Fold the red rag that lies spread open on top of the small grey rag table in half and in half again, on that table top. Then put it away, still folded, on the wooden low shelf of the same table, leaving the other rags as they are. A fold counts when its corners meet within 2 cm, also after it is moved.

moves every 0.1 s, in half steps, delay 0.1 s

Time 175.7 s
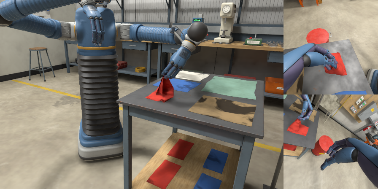C520 R444519487497600504550505413042t515513644i523570642m506570642r489570637e314491526 L525556481459578548530462588000t514461644i523454642m506450643r489458637e565519599

hold
hold
hold
R512506496502498496500t500497500i500502500m500503500r500503500
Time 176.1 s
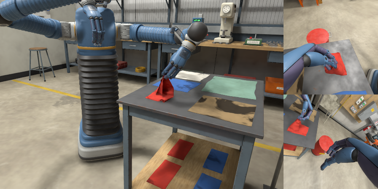C520 R444519487497600504550505413042t515513644i523570642m506570642r489570637e314491526 L525556481459578547530462588000t514461644i523454642m506450643r489458637e565519598

R532516489505496491500t500494499i500506500m500506500r500506500
R559532480512494483500t500491499i500509500m500509500r500509500
R577540474514494476500t500492499i500509500m500508500r500508500
R587548470515492475500i500505500
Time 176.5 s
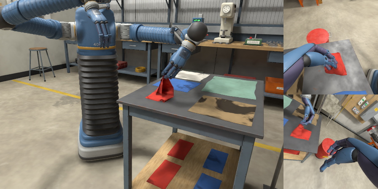C520 R456526483508599512554506416059t515504643i523579642m506579642r489579637e321499523 L525556481459578547530462588000t514461644i523454642m506450643r489458637e565519598

R590548471514492473500
R591550472516492472500
R590550471516492472500
R590552471517492473500
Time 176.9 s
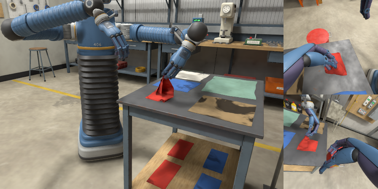C520 R477536477525594524560505420063t515502643i523581642m506581642r489581637e334513520 L525556481459578547530462588000t514461644i523454642m506450643r489458637e565519598

R591552469517492473500
R593552468518492475500
R591550469518492475500
R592552471518492475500
